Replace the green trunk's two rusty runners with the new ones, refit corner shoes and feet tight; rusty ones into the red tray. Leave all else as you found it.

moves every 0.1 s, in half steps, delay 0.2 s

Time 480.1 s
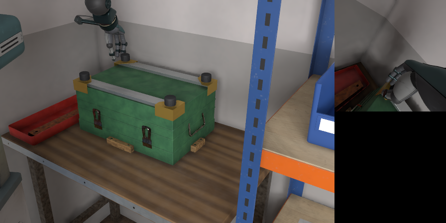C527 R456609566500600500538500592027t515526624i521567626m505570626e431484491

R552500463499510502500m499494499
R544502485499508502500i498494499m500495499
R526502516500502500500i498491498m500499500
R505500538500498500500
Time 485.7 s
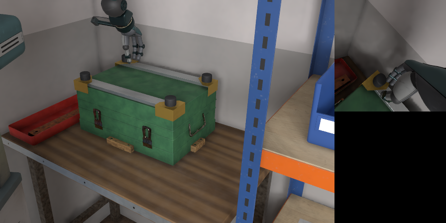C527 R470609562500600500546500589027t515525624i521567625m504568625e436485489

hold
R498500509
R494500526500498500500
R481502529500494500500
R466502513500494500500
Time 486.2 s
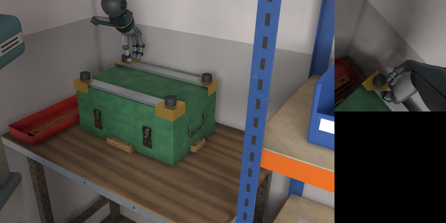C527 R470609564500600500545500589028t515525624i521568625m504569625e436486490

R458500509500492500500
R461500525500492500500t505502500
R463500529500492500500t506503500
R456500512500492500500t505506499
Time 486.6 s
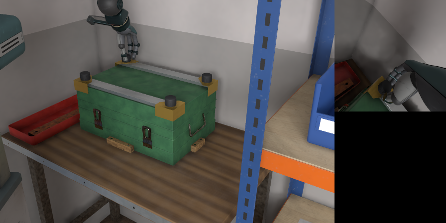C527 R463609567500600500541500591032t511522625i521568625m504569625e433487492

R461500488
R477500468t500501500
R507498470502504501500t499500500
R540500484500508500500
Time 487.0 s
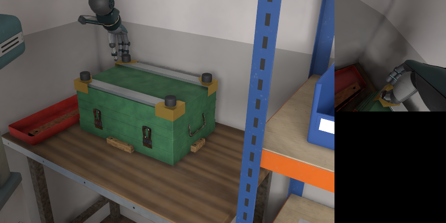C527 R455610568500600500537500593027t517526624i521568625m504569625e429485492

R555502484500510500500m500499500
R561502462499512502500t499499500
R552500463499512502500m500494498
R543502486500508500500i499493499
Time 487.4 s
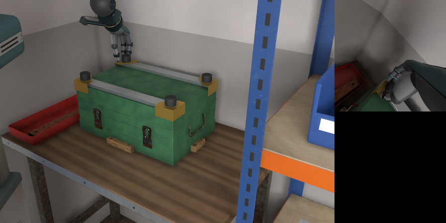C527 R463609564500600500542500591031t516526624i522571626m504572626e434484490

R527502518500502500500i499492499m500499500
R506500539500498500500
R483500533500494500500i501500500m500501500
R466500513500492500500i500501500m500501500
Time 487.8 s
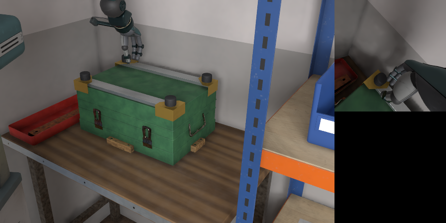C527 R470610564500600500546500589027t515525624i521567625m504568625e436487490

R458500509500492500500t502501500i500501500
R461500525500492500500t505502500
R464500527500494500500t506504500
R456498512500492500500t505507500
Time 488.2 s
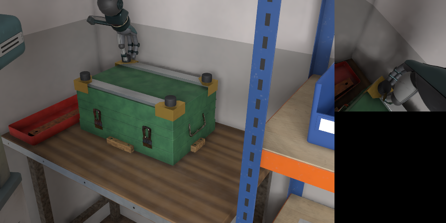C527 R463610567500600500541500591032t511521624i521568625m504568625e433487492

R459498489
R476500469t499501500
R507500470502504501500
R541500482500508500500
